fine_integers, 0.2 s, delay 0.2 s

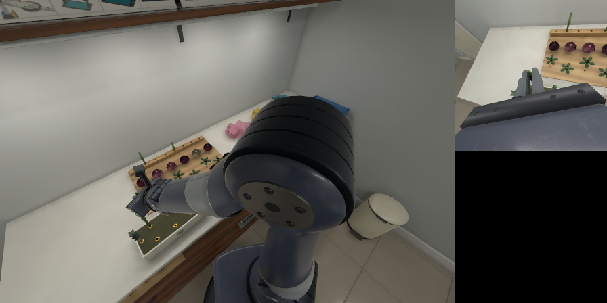R 329 411 263, 42 65 -63, 84 -55 0, 8. Base. Camera 20 145 774, 69 -8 -72, -11 -99 0
32945,41131,26325,-22161,-12014,-10519,768,0,0,0

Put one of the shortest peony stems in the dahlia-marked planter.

26893,40104,19046,-21495,-13030,-9985,48,11,-9,0
